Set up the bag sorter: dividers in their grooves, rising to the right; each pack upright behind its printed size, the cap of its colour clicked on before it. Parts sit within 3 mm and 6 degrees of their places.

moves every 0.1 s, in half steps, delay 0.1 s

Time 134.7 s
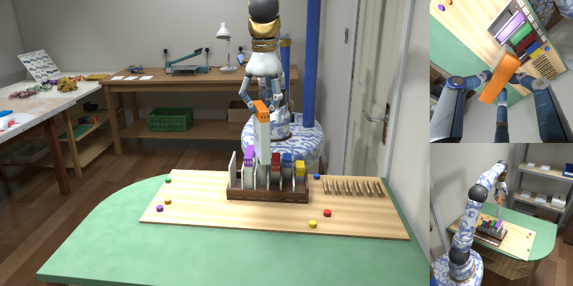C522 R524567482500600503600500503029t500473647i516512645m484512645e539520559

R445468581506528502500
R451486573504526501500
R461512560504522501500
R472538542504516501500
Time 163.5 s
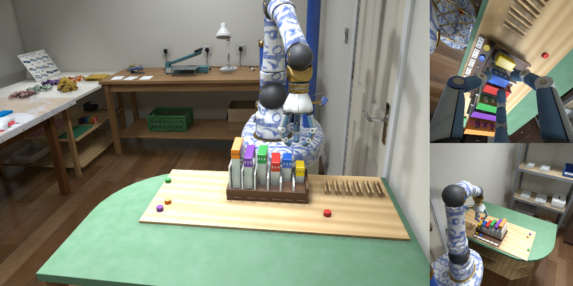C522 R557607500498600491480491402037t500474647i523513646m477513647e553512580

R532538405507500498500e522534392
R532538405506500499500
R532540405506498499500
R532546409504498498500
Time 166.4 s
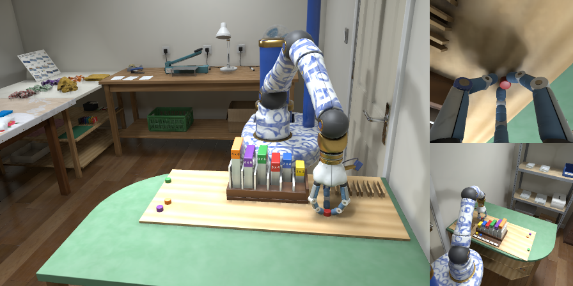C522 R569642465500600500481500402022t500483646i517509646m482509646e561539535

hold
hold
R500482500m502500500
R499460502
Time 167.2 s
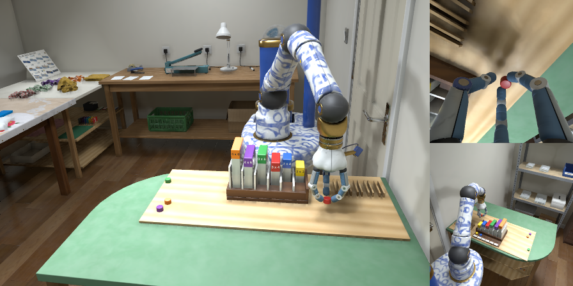C522 R568627467500600500481500402023t500481647i518510647m483510647e559530544

R463438574497500500500i498500499
R457456585496500502500
R454466593496500502500i497499499m502500499
R455470596497500500500
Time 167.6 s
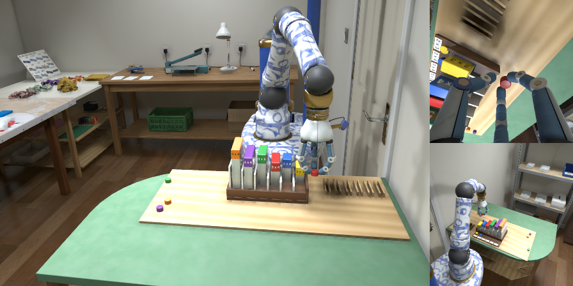C522 R560615483499600496481496402023t500481647i517510647m483509647e555518563

R453472595497500500500
R453474595498500503500
R455476596498500503500
R456484594497500500500i498500499m503500499
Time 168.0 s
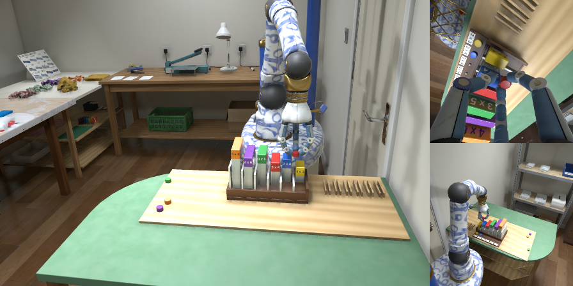C522 R551609503498600492481492402023t500481647i517510647m483509647e551511584

R459506584497500500500
R465532568
R476564547i497499498
R484586528
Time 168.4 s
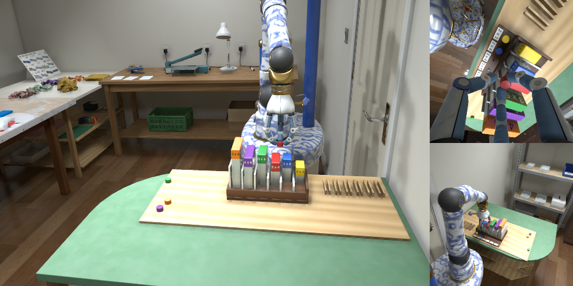C522 R543612519498599490481490402023t500481647i517510647m483510647e550510595

R493594512
R499588504499500502500
R500568500
R500546500
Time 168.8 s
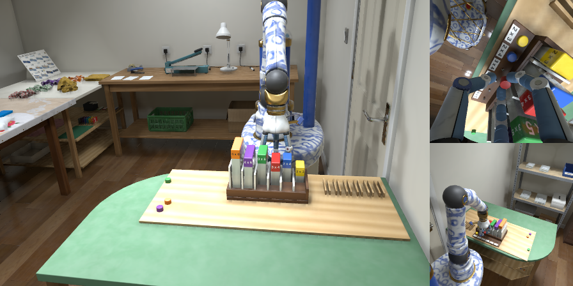C522 R542631521498600490481490402022t500481647i517509646m483510647e550511584

R499524502i497500500m503500499
hold
hold
Ri497500499
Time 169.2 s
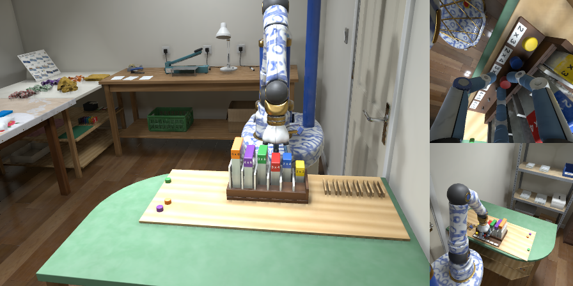C522 R542635522498599490481490402023t500481647i517510647m483510647e550512581

R500500500
R501504498
R501508498
R501512498
R500512500
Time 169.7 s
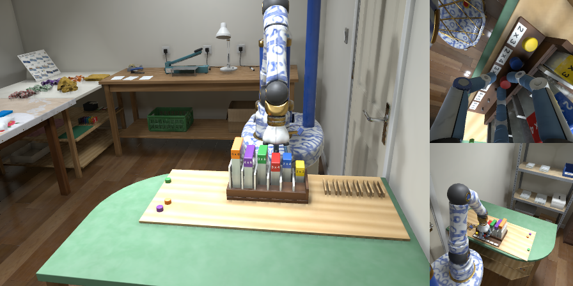C522 R542637521498599490481490402023t500481647i517510647m483510647e550512579

hold
Rm504499499
hold
hold
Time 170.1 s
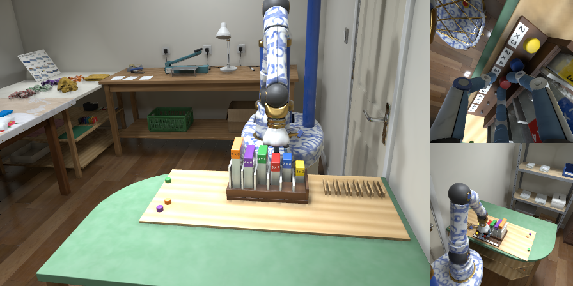C522 R542638521498599490481490402023t500481647i517510647m483510647e550512578

hold
R500502500
R500504500i496500499
hold
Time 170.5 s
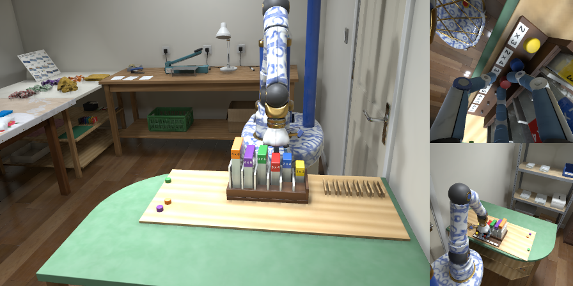C522 R542638521498599490481490402022t500481647i517510647m484509647e550512578

Rt500497500i498501499m501501499
Rt500495500i501502499m499503499
Rt500496500m498503499
R500500500i501502499m498502499
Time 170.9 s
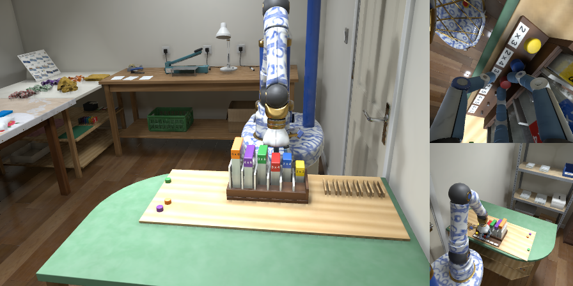C522 R542638521498599490481490402027t500477647i518511646m483511646e550512578

Ri501501500m498501500
R500494500i502500501m498500501
R500486500t500503500i500498501m500499501
R500482500t500505500i497497501m503498501
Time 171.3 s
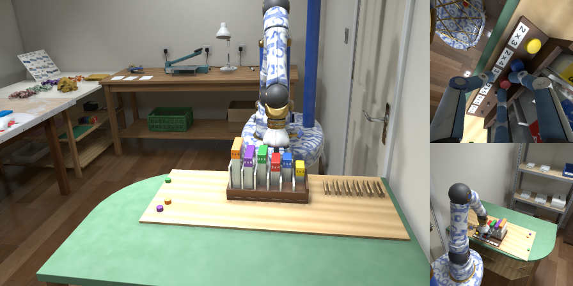C522 R542638521498599490481490402030t500477647i519512646m480512646e550512579

R500482500t500505500i496497500m504497500
R498486499497502500500t500505500i495497500m504497500
R500492497494502501500t500505500i495497500m505497500
R500496497494500501500t500505500i495497500m504497500
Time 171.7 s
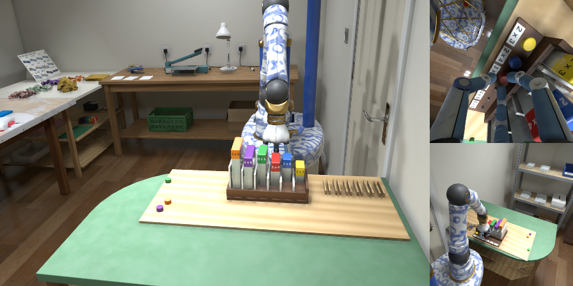C522 R542634521497599488480488403019t500483647i515509647m484509647e550511582

R498500496494500501500t500505500i495497500m505497500
R498502496494500501500t500504500m505497500
R500504500t500505498i493496497m507496497
R500506500t500502500i498499500m502499500
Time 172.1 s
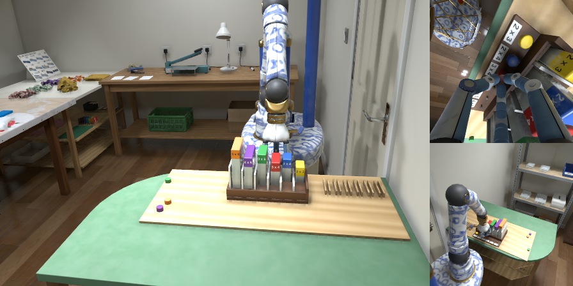C522 R541634520497599485481484403007t500489647i510506647m490506647e550511583

R500508500
R500510500t500499501i501501501
R500514500
R500520500i501501500
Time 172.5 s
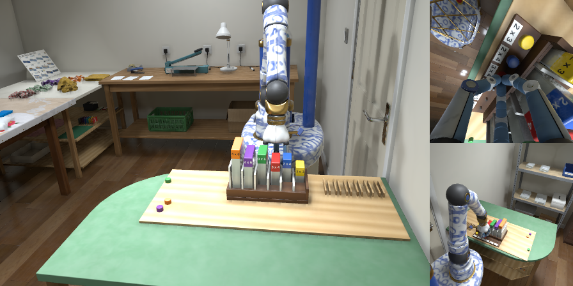C522 R542636520497599484481484403003t500490647i508504646m491505647e550511582

R500522500
R499526502i501501501
R500528503
Ri501502503
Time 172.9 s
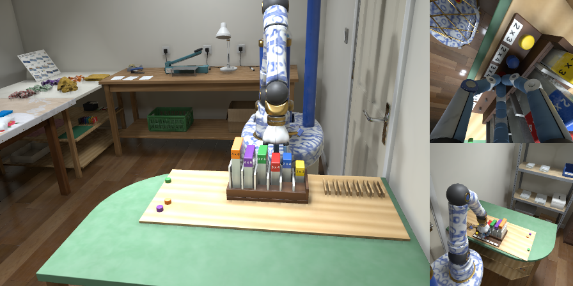C522 R541636520497599483481483403004t500490647i509504645m491504645e550511581

R502524501t500503499i499501501m502500500
R502512501t500506497i495498498m505497498
R499496502i496498498
R499480502t500500499i499500499m502499499
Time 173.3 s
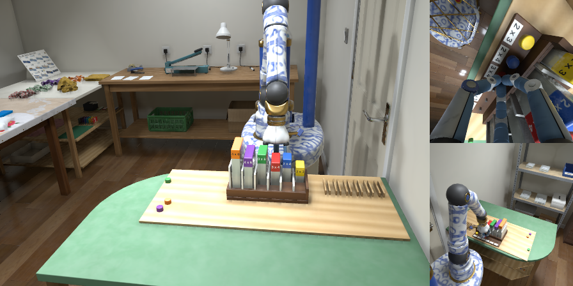C522 R542636520497599484481484403001t500493646i507504645m492505645e550512582

R500468500t500493501i505503501m495503501
R502476501t500489501i509505502m491505501
hold
Rm495503501
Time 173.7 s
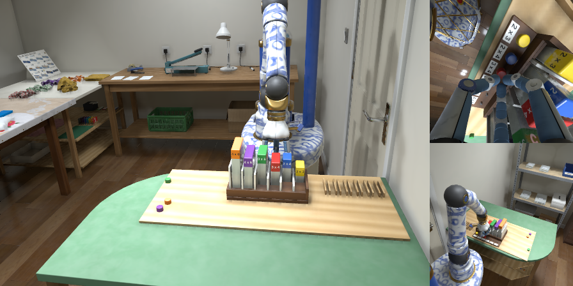C522 R542632520497599484481484403014t500484646i513508646m487507646e550511586

hold
R497496500t500497500i503502500m497502500
R491482506t500492500i507504500m493504500
R478468513
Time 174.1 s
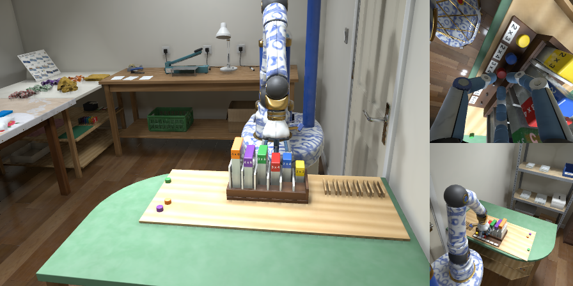C522 R541631520497599485481484403024t500480646i517510646m483510646e550511588

R450466528503500500500
R423470538506500499500
R405480542506500499500
R398488542506500499500
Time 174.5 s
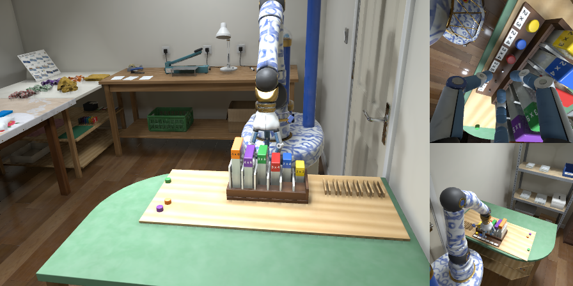C522 R529624527498599486481486403036t500474646i523513646m477513646e548510596

R392496535507500500500
R390502529507500500500
R387504522506500502500
R385504515506502502500
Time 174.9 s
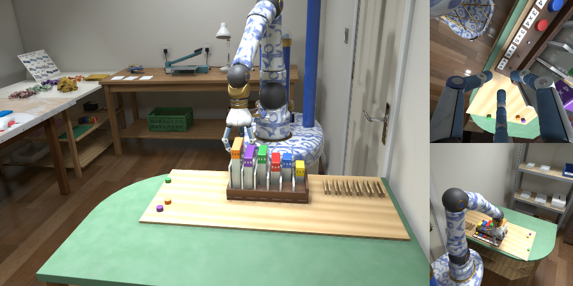C522 R507624534499600490481490402037t500474646i523513646m477513646e545510590

R385504505507502500500
R385504498507500500500
R385506491506500502500
R387506485506500502500
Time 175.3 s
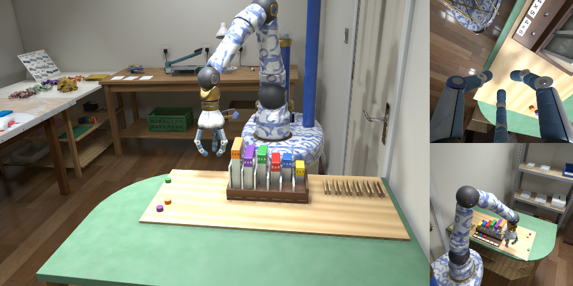C522 R484624535500600495480495402037t500474646i523513646m477513646e536515575

R389510476504500501500
R392516468504500501500
R403524466504500501500e438554430
R418532467504500501500
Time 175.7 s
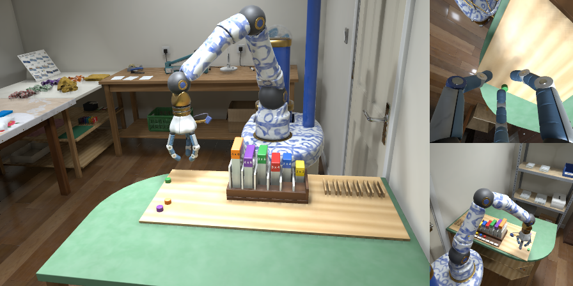C522 R461627530501600499480499402037t500474646i523513646m477513646e523524560

R444536474
R469536485
R488522493
hold
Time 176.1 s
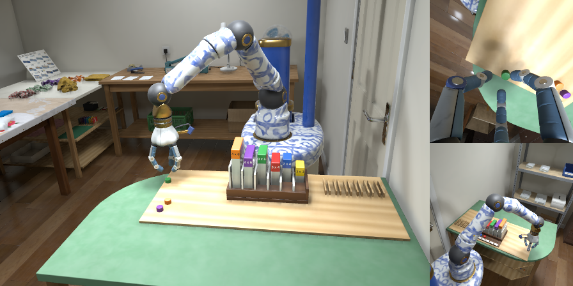C522 R451634526501600501480501402037t500474646i523513646m477513646e516532553

hold
hold
R500516497
R500530497
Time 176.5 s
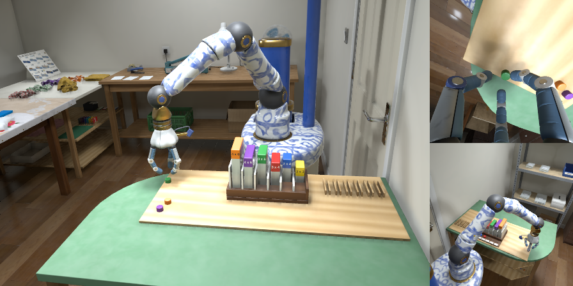C522 R450634526500600500480500402037t500474646i523513646m477513646e515532553

R500536500
R502532501
R500520500
hold
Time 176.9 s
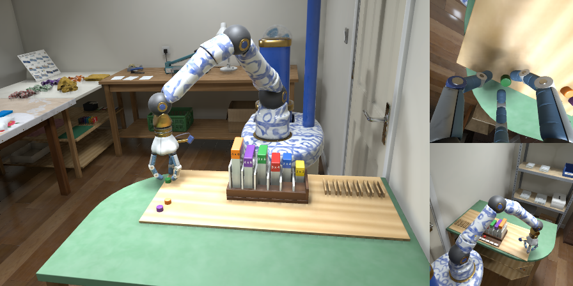C522 R450640525500600500480500402037t500474646i523513646m477513646e514534552

hold
Rt500502500i498499500m502499500
Rt500504500i496498500m504498500
Rt500504500i496498500
